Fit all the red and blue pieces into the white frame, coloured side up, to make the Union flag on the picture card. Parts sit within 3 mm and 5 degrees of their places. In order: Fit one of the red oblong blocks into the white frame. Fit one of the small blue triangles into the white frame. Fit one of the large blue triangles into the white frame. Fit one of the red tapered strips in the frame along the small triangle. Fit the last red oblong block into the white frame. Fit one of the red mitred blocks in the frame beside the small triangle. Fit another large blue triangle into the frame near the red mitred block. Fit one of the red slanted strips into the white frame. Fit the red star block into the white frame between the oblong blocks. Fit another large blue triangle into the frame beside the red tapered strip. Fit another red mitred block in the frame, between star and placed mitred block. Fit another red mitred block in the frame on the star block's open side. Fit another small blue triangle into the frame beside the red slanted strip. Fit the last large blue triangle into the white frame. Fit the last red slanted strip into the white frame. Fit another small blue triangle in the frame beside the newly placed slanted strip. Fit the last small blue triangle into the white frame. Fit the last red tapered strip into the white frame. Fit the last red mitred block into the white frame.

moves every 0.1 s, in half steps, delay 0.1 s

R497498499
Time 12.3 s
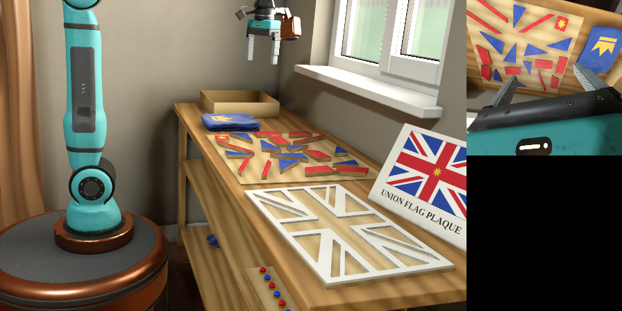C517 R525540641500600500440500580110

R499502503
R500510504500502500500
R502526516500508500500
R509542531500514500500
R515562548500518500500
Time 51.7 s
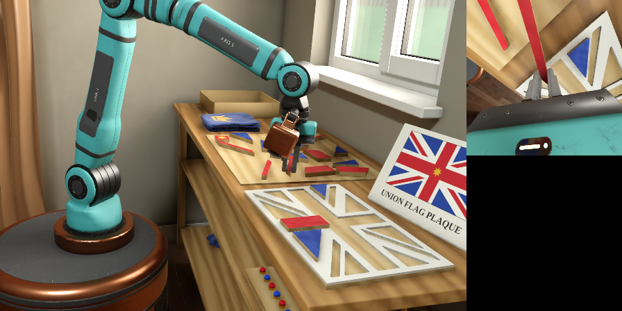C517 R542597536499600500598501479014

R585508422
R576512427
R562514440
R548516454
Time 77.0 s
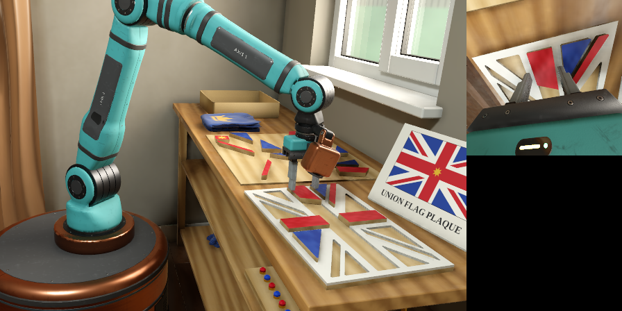C517 R548603527500600500595500531053

R480468610500492500500
R479480628500492500500
R478488635500492500500
R479494637502492499500
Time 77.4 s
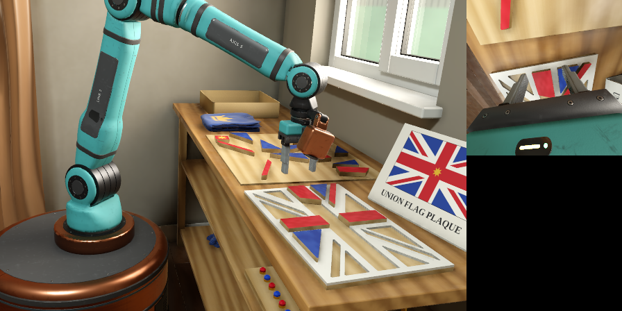C517 R546598542500600499594500534069

R477498637502492499500
R477498639502492499500
R477498639502492499500
R477498639502492499500
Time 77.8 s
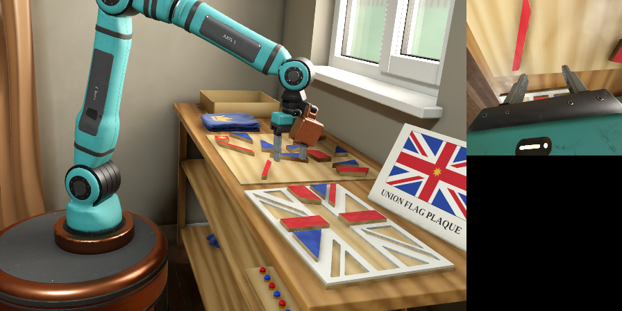C517 R543597565500600499592500538069

R477498639503492501500
R477496639501492502500
R477498639501492502500
R479498638502492499500
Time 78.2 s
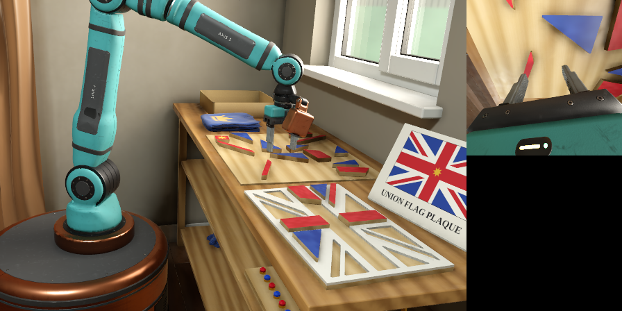C517 R540598588500600500590500543069

R479504637502492499500
R481508627502492499500
R482512613502492499500
R484516593502492499500
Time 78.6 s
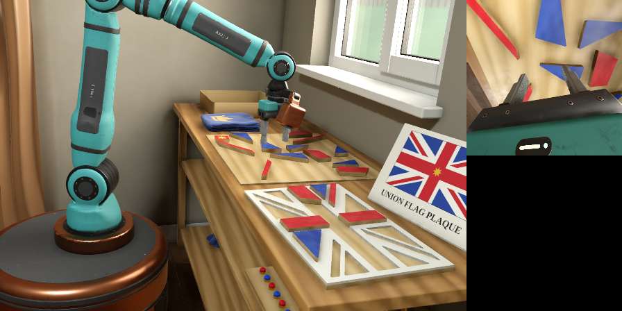C517 R537598610500600499588500547069

R487520573502492499500
R492520549
R495518530
R497514514
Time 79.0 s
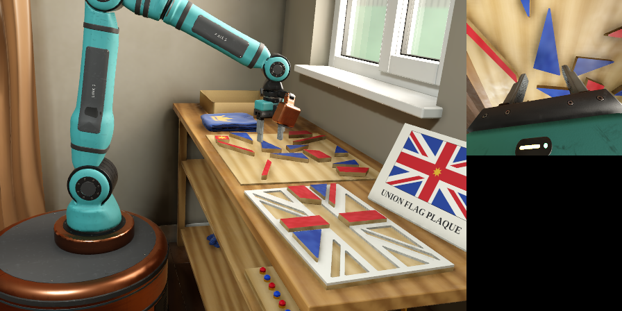C517 R535601624500600499586500551069

R496508506
R496504502
hold
hold
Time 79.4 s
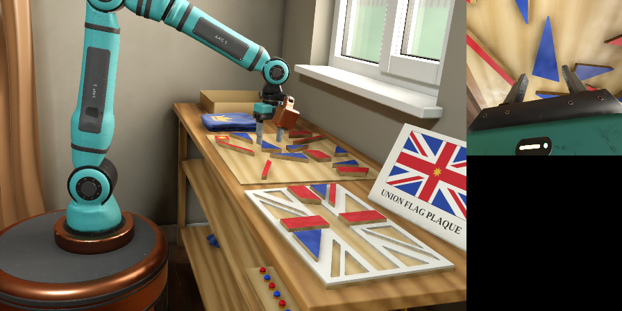C517 R535604626500600500586500551069

hold
R498506501
R498514501
R498520501
R498520501
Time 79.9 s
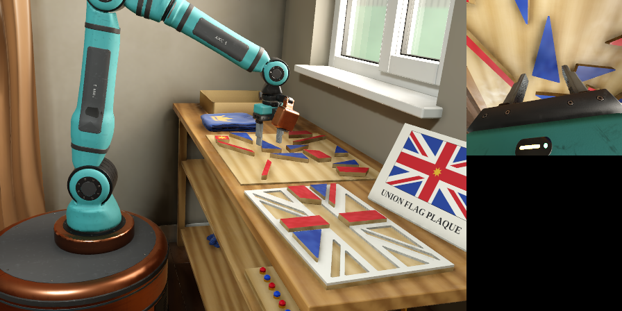C517 R534605626500600500586500551069

R498516501
R497512499
hold
hold
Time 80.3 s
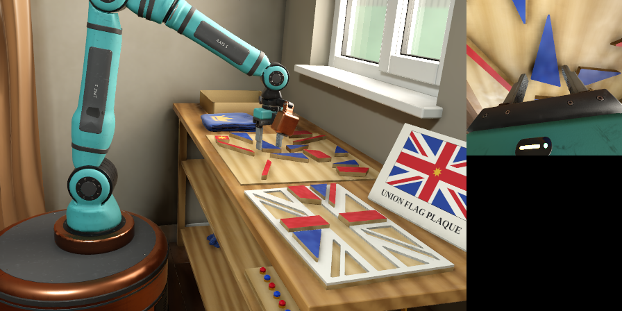C517 R535608626500600500586500551069

hold
R498498501500500500460
R498498501500500500460
R498498501500500500460
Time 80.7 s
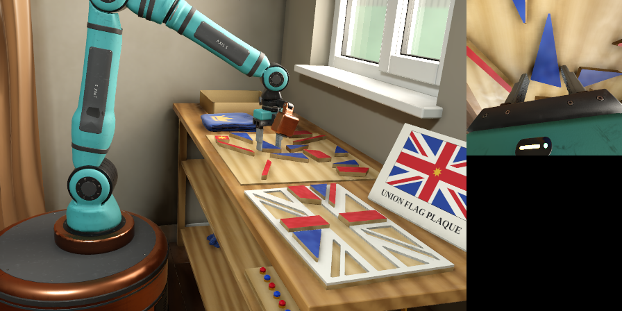C517 R535609626500600500586500551055

R498498501500500500490
R498498501500500500490
R498498501500500500490
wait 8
R498492501
R497484499
R497470497
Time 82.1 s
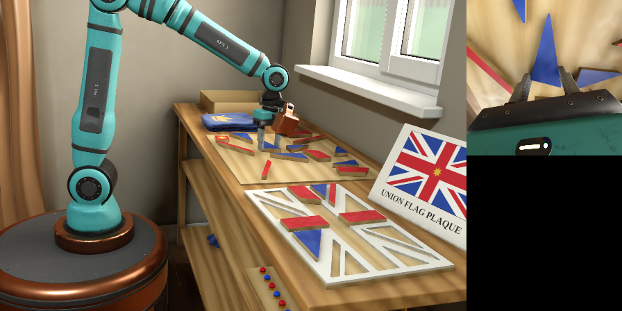C517 R535609626500600500586500551055

R496460491500498500500
R497452471500496500500
R499452446500494500500
R498458412500494500500
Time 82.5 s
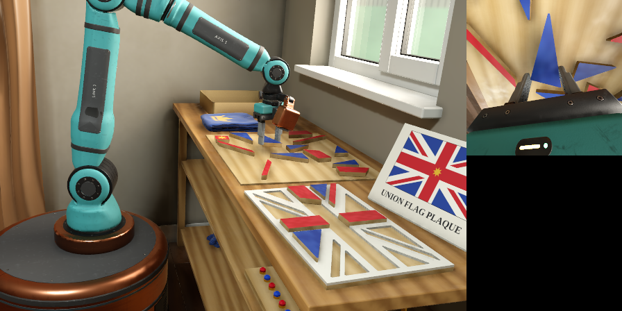C517 R534602623500600500585500552055

R498468384500492500500
R496480365500492500500
R497488356497492499500
R496494354497492499500
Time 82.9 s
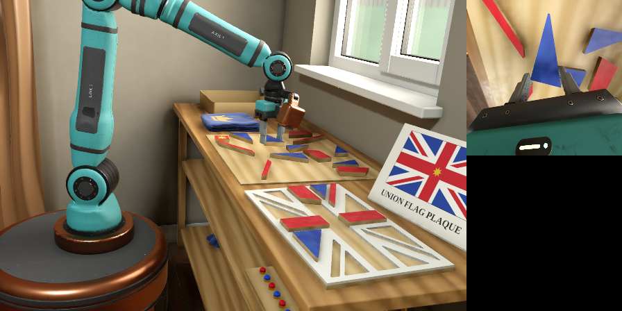C517 R534598605500600501583500556055

R497496352497492499500
R495498353498492501500
R497498352498492501500
R497498352497492499500
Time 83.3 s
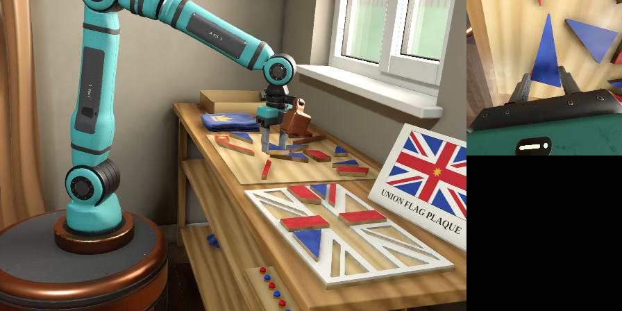C517 R534598580500600501580500559055

R497498352497490499500
R495500353497490499500
R497498352498490501500
R497498352498492501500
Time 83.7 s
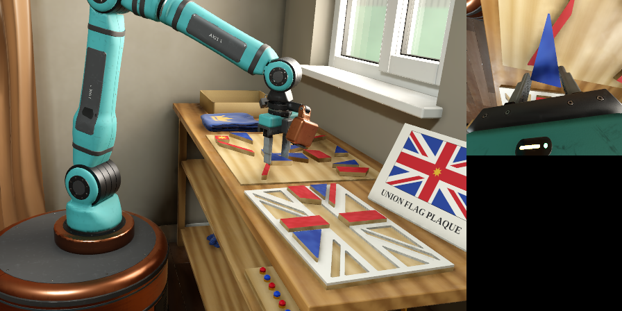C517 R534598559500600501578499563055

R497498352498492501500
R495498353497492499500
R495498353497492499500
R496500354497492499500
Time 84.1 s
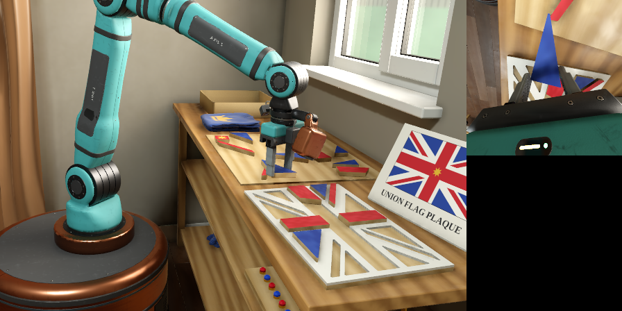C517 R533598535500600501574500567055

R498504358498492501500
R497508367500492500500
R498510380500490500500
R498514401
